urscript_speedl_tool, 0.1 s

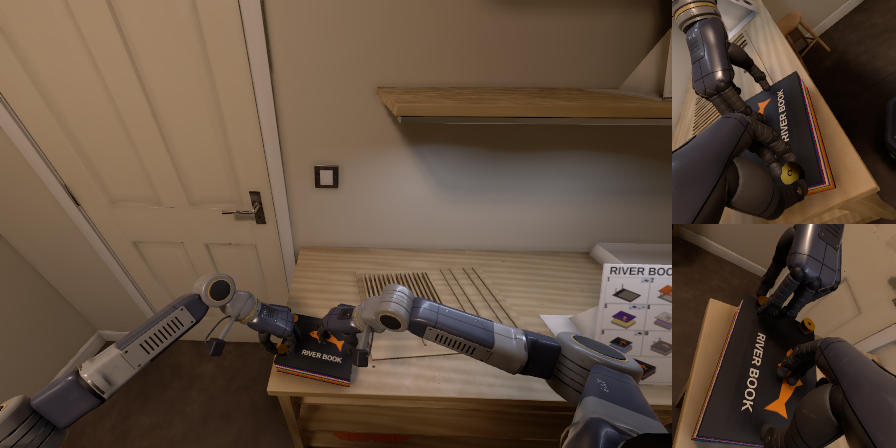R 5 599 324, -1 100 1, -89 -1 46, 52, tips 15 13 124, 24 80 125, 6 80 125, -10 40 66, -22 39 59. L -136 597 315, 0 100 0, -100 0 -4, 16, tips 23 -31 125, 25 -66 127, 4 -58 125, -10 -43 56, -22 -42 51. Base. Camera 665, 0 57 82, 100 0 0

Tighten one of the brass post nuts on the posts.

speedl(in_tool([0.000, 0.000, 0.000, 0.00, 0.00, 0.00]), a=5) # right
rq_move(125) # right
set_thumb([-0.001, 0.011, 0.010]) # right
set_index([0.000, 0.000, 0.000]) # right
set_middle([0.000, 0.000, 0.000]) # right
set_ring([0.000, 0.000, 0.000]) # right
set_little([0.000, 0.000, 0.000]) # right
speedl(in_tool([0.000, 0.000, 0.000, 0.00, 0.00, 0.00]), a=5) # left
rq_move(197) # left
set_thumb([0.000, 0.018, 0.001]) # left
set_index([0.003, -0.019, 0.001]) # left
set_middle([0.000, -0.024, 0.000]) # left
set_ring([0.000, 0.000, 0.000]) # left
set_little([0.000, 0.000, 0.000]) # left
set_base([0.000, 0.000, 0.00])
